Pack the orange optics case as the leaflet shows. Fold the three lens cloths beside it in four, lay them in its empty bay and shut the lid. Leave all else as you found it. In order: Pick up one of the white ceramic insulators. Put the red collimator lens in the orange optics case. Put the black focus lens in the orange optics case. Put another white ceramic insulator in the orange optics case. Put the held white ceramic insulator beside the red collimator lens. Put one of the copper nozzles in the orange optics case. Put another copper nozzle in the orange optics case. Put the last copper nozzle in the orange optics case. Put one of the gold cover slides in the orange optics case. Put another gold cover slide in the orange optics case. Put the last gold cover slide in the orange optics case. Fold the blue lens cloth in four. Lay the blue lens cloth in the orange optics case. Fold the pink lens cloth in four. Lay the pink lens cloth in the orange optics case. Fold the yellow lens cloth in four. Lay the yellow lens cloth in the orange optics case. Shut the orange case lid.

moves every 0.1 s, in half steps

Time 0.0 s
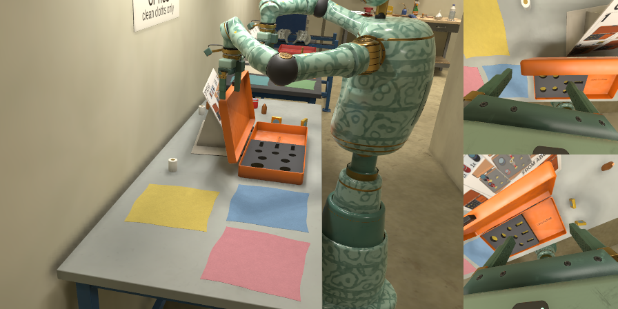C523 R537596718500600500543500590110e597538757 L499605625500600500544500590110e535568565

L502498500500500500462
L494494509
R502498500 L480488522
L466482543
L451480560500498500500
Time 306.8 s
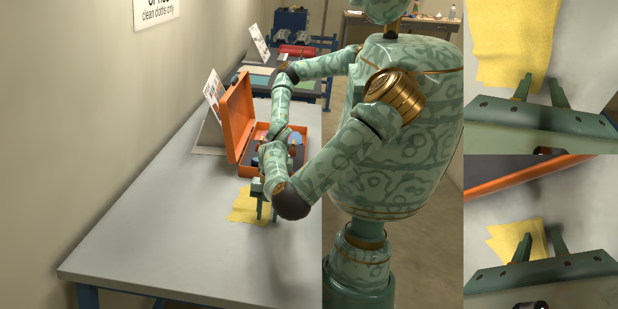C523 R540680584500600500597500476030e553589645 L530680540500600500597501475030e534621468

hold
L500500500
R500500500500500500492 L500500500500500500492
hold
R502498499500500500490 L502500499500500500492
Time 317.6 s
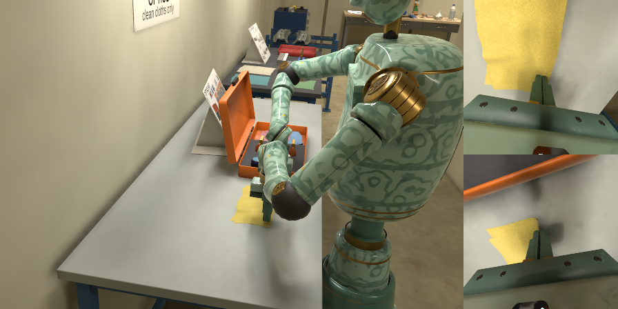C523 R540680584500600500597500476002e553589645 L530680540499600500597501475000e534621468

R500498500500500500518 L502496499
L502490499
R506496500 L500480500
R514494497 L499472498
R516492496 L500468494
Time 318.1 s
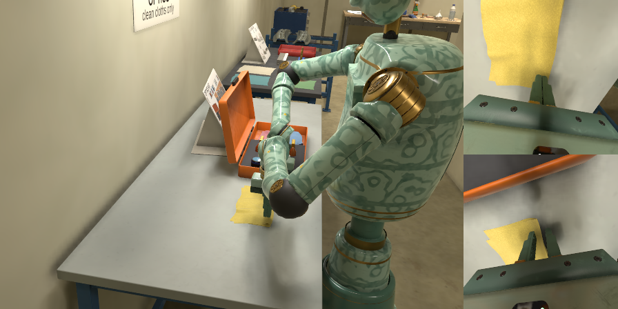C523 R542679584500600500597500476020e553589645 L530675539499600500597501475000e533619468

R514488497 L498464488
R510478498 L497464480
R504468499 L498468471
R498460501 L496470459
R494462502 L494474455e501484457
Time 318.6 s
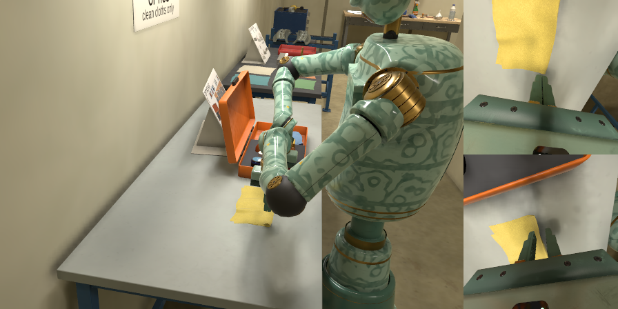C523 R543672584500600500597500476020e553585647 L529666531499600500597501475000e530614461

R496476501 L498486471
R500492500 L501496491
hold
hold
R496498495500492500538 L499496485500500500540
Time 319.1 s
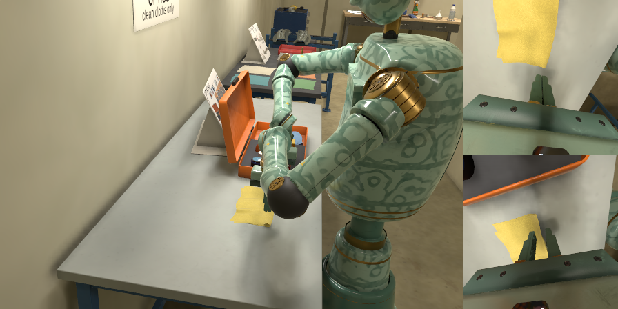C523 R543670584500600500597500477020e553583648 L529665529500600500597500475001e530613458

R493496492500484500500 L498492471500500500540
R489494487500476500500 L495488457500498500540
R486494486500468500500 L494486449500496500530
R486494484500464500500 L494484443
R485494482500466500500 L495484440499498498500
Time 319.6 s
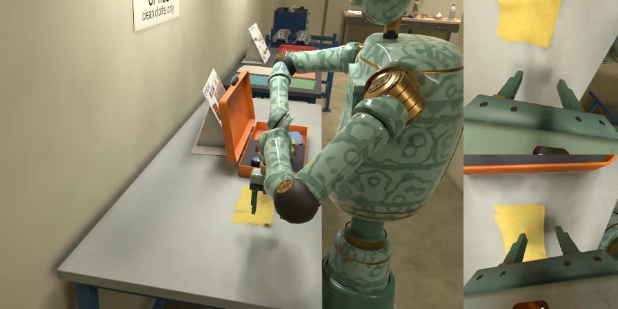C523 R539668580500600500600500504058e549580644 L528661516499600500597501477070e532609446

R483494483500466500500 L495482440499496498500
R484494485500466500500 L493482441
R486494484500464500500 L492482439498496501500
R486496484500464500500 L494484438498496501540
R486498484500466500500 L494484438
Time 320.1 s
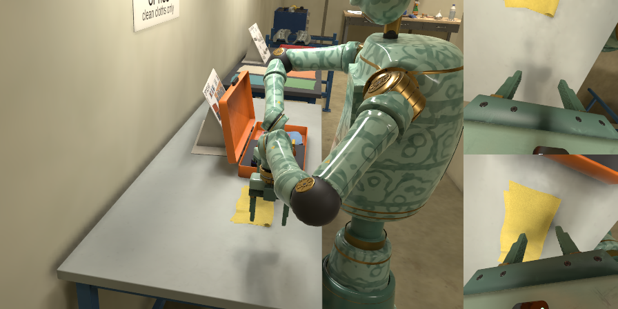C523 R535667576500600500593500536058e544576638 L526656499500600500598500480090e538600430

R486498484500466500500 L493484441500498500500
R486500484500466500500 L494484443
R488502485500466500500 L493486445500498500500
R488504485500464500500 L494488449
R486504486500464500500 L494488455499498498500
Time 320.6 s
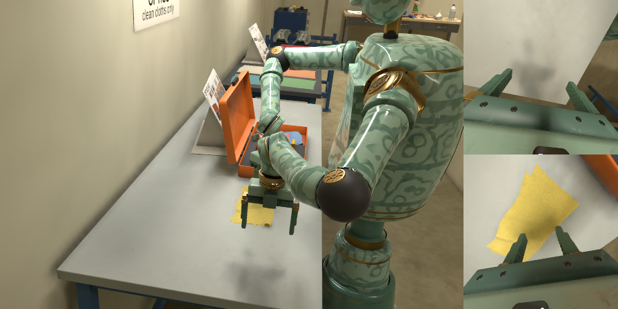C523 R531668572500600500578500562058e541574632 L525653486500600500598500482110e546589418

R488504485500466500500 L496490459
R488506485500466500500 L494492460
R488506485500466500500 L496492459
R489506487499466503500 L496490459
R489508487498464501500 L496490459
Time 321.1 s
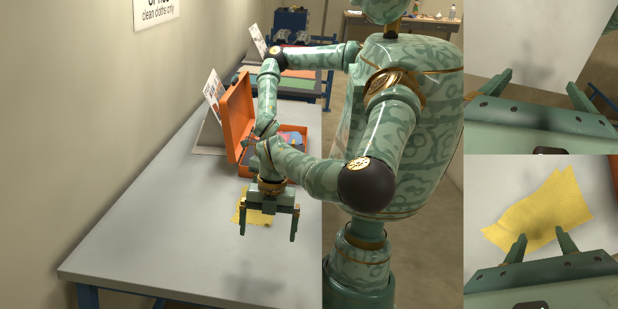C523 R528670568500600500551500586058e538573626 L523650474501600500598499482110e553580411

R488508485500464500500 L496492459
R488508485500466500500 L496492459
R489508487500468500500 L494492462
R491506488500472500500 L495492470
R495502491501480502500 L499494479
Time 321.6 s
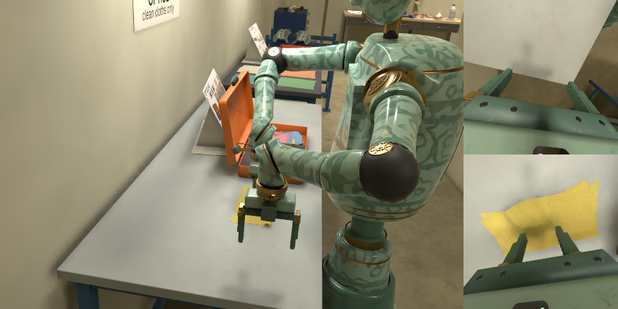C523 R525672564500600500523500597058e536573620 L522648464501600500598499482110e559572407

R497500497501490502500 L500496489
hold
L500500500
L500500500
R500502500
R500514500
R501524502499498498500
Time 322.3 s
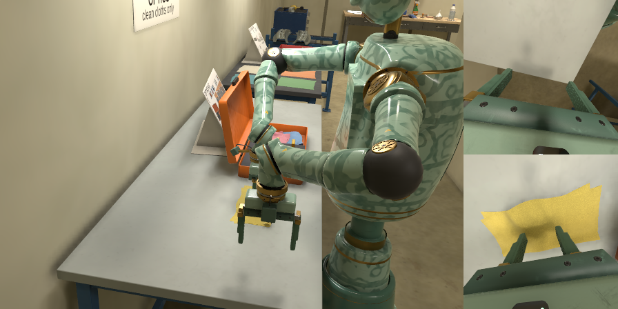C523 R524673564500600500521500598058e536574619 L522648463501600500598499482110e560571407

R499526503
R499524503
R500520500
R500516500
R500510500
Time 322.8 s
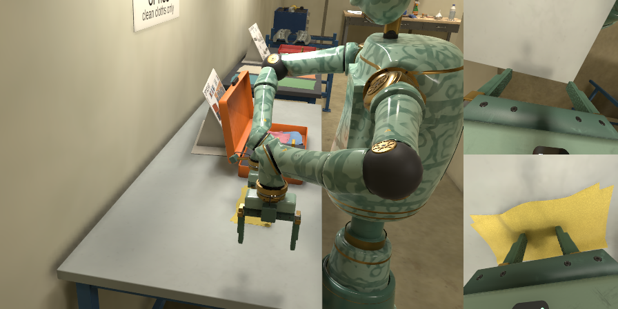C523 R524680564501600500520500598058e536578618 L522648463501600500598499482110e560571407

R501506502
R501504502
hold
hold
R501502502500498500490
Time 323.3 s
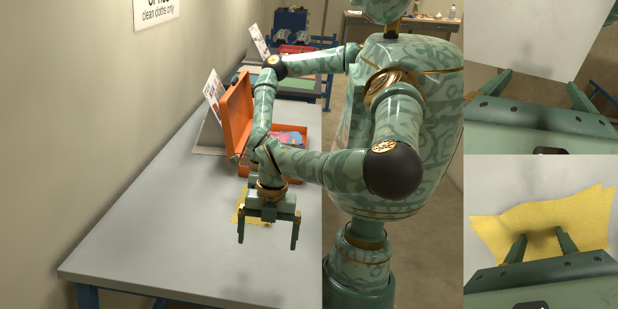C523 R524681564501600500519500598056e536579618 L522648463501600500598499482110e560571407

R501502502500498500490
hold
hold
R500502500500500500490
R500502500500500500490
hold
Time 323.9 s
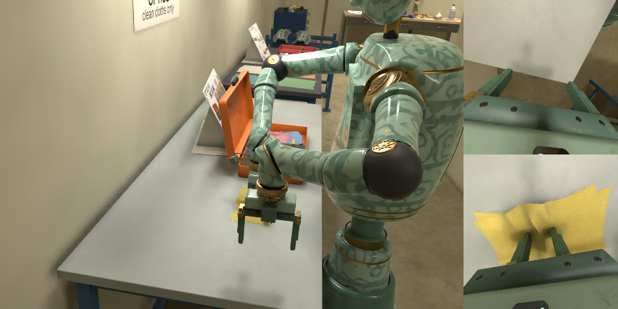C523 R524681564501600500519500598039e536578618 L522648463501600500598499482110e560571407

R501504502500502500503
R501504502500502500494
R501502502500500500490
hold
hold
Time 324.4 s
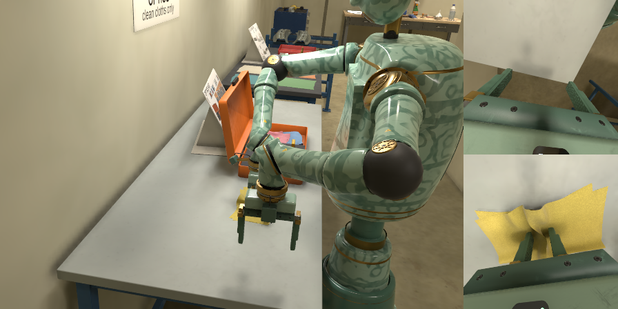C523 R524681564500600500519500598032e536579618 L522648463501600500598499482110e560571407

R501502502500500500492
hold
R501504502500500500492
hold
R501504502500500500492
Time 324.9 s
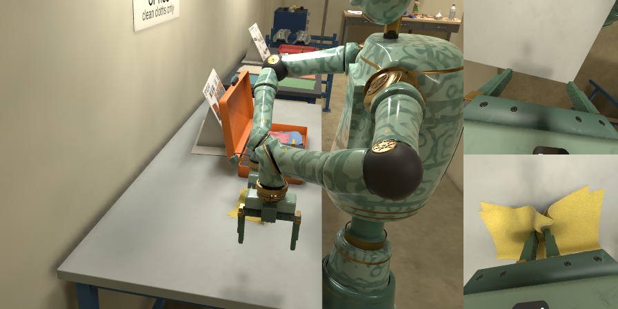C523 R524681564500600500519500598017e536579618 L522648463501600500598499482110e560571407

R501504502500500500492
R501504502500500500494
R501504502502500499494
R501504502502502499494
hold
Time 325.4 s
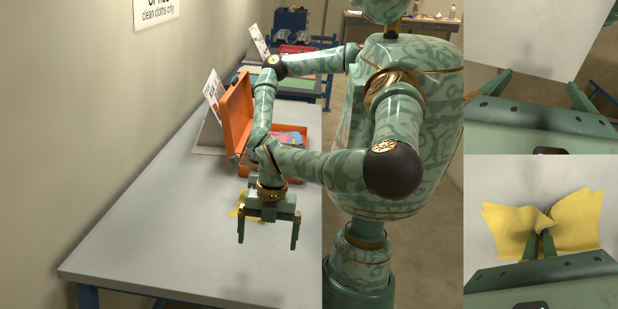C523 R524680564500600500519500598011e536578618 L522648463501600500598499482110e560571407

hold
hold
R501498502
R501492502
R501480502
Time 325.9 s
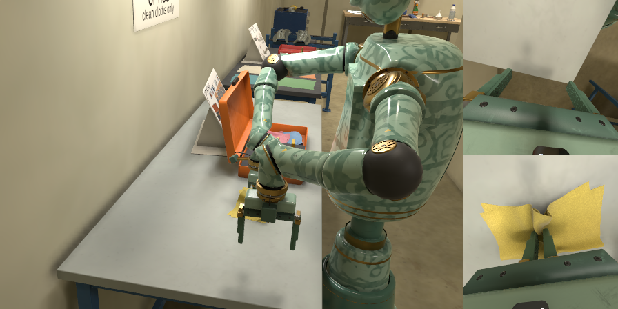C523 R524679564500600500520500598011e536578618 L522648463501600500598499482110e560571407

R503468501500498500500
R502460499
R500456500
R501460502
R503466501
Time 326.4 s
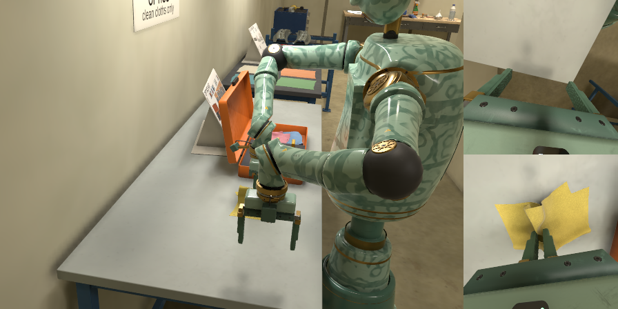C523 R524670565500600500519500598011e536570620 L522648463501600500598499482110e560571407

R500478500
R500492500
hold
hold
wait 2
R502496499498500494500
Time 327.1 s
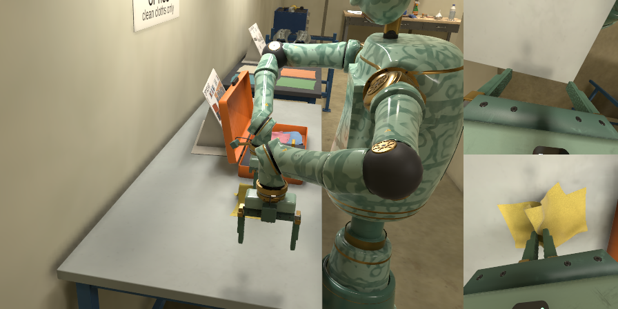C523 R524667565500600500519500598011e536568621 L522648463501600500598499482110e560571407

R502490499497500486500
R503486501497500480500
R503484501496500476500
R502482499495500474500
R502482499495500476500
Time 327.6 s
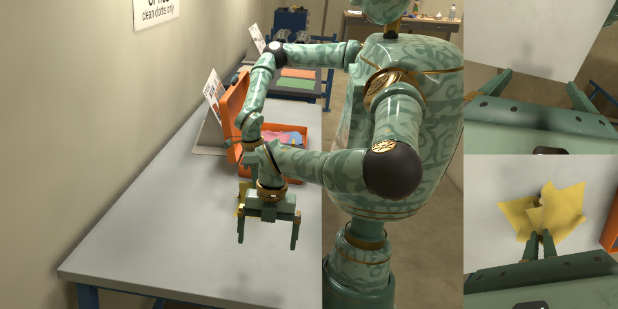C523 R524663565519598496519500598011e536569622 L522648463501600500598499482110e560571407

R502484499496500484500
R500486500
R498488501
R498490501
hold
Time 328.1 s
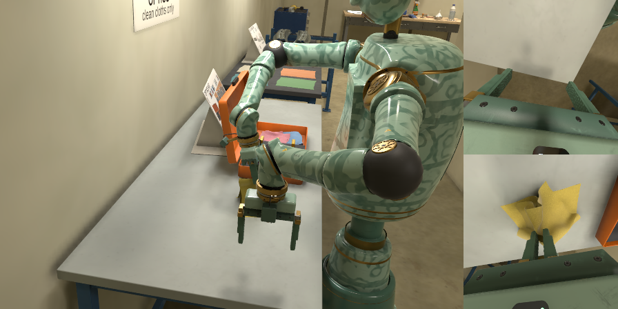C523 R524660565525597495519500598011e536568622 L522648463501600500598499482110e560571407

hold
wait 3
R503510501502500510500
R503524503505500519500
R506530504505500524500
R508532504505500526500
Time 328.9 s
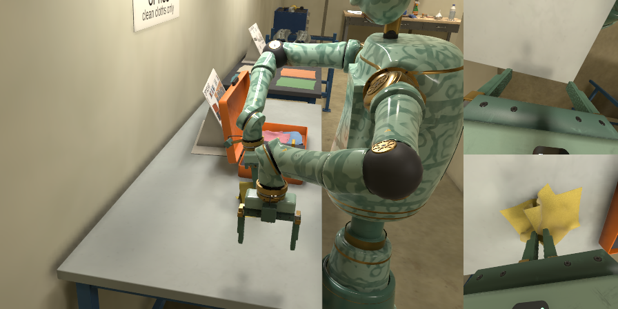C523 R524663565516599497519500598011e536568622 L522648463501600500598499482110e560571407

R505528502505500524500
R503520501502500518523
R501510502502500510500
R500498500501500504513
R502480499
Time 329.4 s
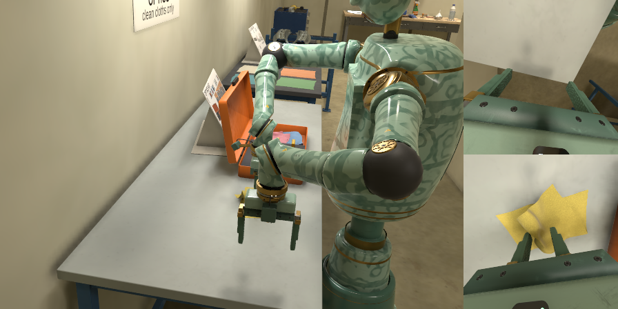C523 R525668565500600500519500598038e536569621 L522648463501600500598499482110e560571407

R501464502500502500500
R500454506500510500500
R499454509500516500500
R498470507500512500500
hold
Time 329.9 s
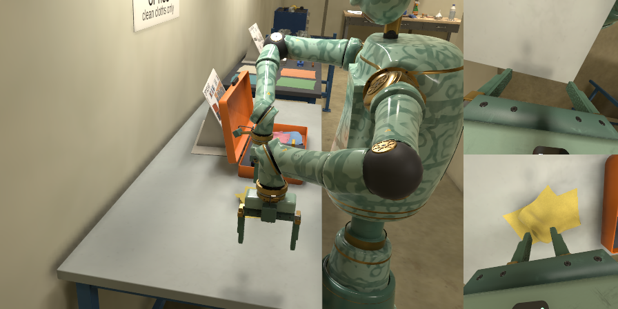C523 R525658567500600500527500596038e537561624 L522648463501600500598499482110e560571407

hold
hold
R502500506500508500497 L500502517501500502460
R502502510500518500497 L499506537501498502460
R502504516500526500500 L496510559500498500460
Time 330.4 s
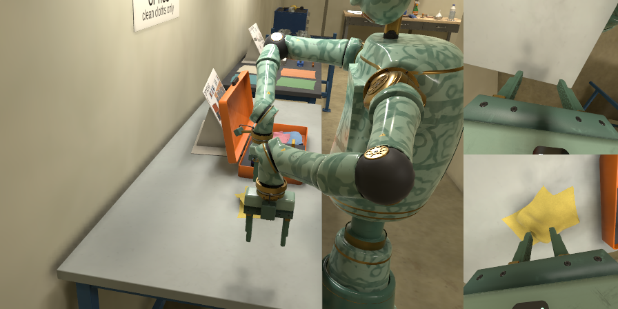C523 R525659568500600500536500593035e537562625 L522649468500600500599500483057e558574408

R501504521500532500500 L495514574500498500466
R500504523500534500500 L495514580
R502504523500536500500 L495514580500498500500
R502502523500536500500 L495514580
R502502523500536500500 L495514580500498500500
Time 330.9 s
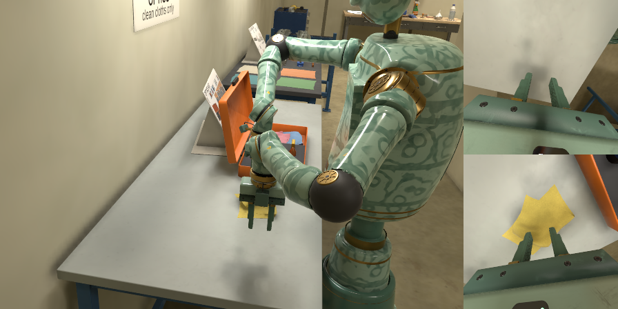C523 R525660574500600500562500579035e540564631 L520653488500600500599500485036e544591420

R502504523500536500500 L495514580
R502506523500536500500 L495514580501498502500
R500506523500536500500 L497514580
R501506521500534500500 L497514580500498500500
R501508521500534500500 L497514580500498500500e470536575
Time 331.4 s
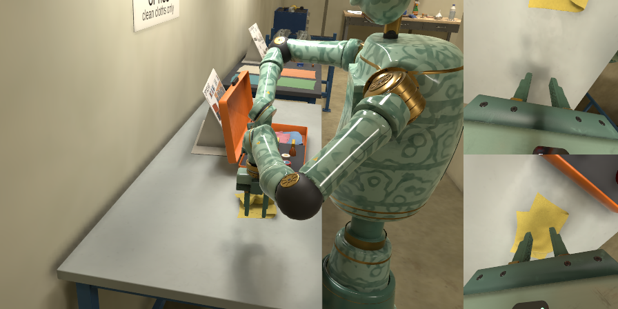C523 R525661580500600500585500553035e543567637 L518657509500600500599500487036e532602439

R501510521500536500500 L495516579501498502500
R499510522500536500500 L496518576501498502500
R499510522500536500500 L496520572501498502500
R499514522500536500500 L499520560500498500500
R499516522501534502500 L498520552502498499500
